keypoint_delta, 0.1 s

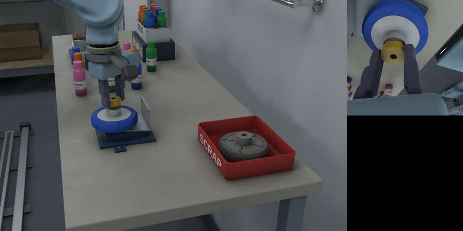R -137 340 781, 0 100 0, -64 0 -77, 30. Camera 435, 0 43 90, 100 0 0

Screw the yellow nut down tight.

R498500503484500472515500526
